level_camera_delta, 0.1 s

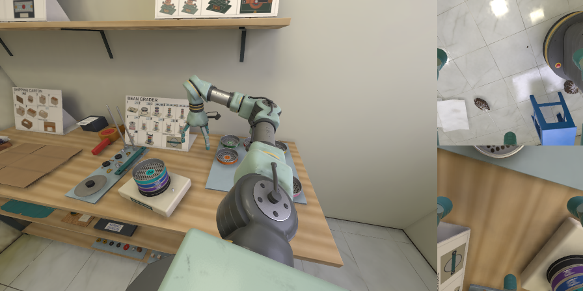R -92 394 579, -1 100 0, -43 -1 -91, 136, tips 0 -76 146, 66 38 147, -66 38 147. L -420 338 -485, 0 100 -1, 4 1 100, 142, tips 0 82 147, 71 -41 147, -71 -41 147. Base. Head -70 37. Camera 552, 0 60 80, 100 0 0

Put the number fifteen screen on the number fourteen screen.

R547522549501500500499t500500500i500500500m500499500 L500500500500500500500 B500500500 E501500
